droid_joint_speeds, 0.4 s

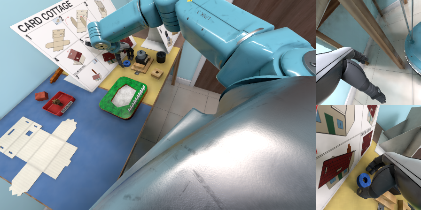R joints 106 22 -118 69 70 -84 122, 646 -264 801, 0 0 -100, 34 -94 0, 54, tips 15 12 124, 21 81 125, 4 81 125. L joints -38 56 -35 95 -96 -25 133, 108 347 508, 0 0 -100, -94 34 0, 96, tips 15 12 123, 21 -106 124, 4 -106 125. Torso joints 203. Base. Camera 160 -44 1236, 34 -32 -89, -69 -72 0

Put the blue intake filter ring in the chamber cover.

[-0.02, -0.01, 0.00, -0.02, -0.01, 0.01, 0.00, 0.52, 0.001, 0.016, 0.000, 0.000, -0.012, 0.000, 0.000, -0.012, 0.000, 0.00, 0.00, 0.00, 0.00, 0.00, 0.00, 0.00, 0.00, 0.000, 0.000, 0.000, 0.000, 0.000, 0.000, 0.000, 0.000, 0.000, 0.000, 0.000, 0.000, 0.000]
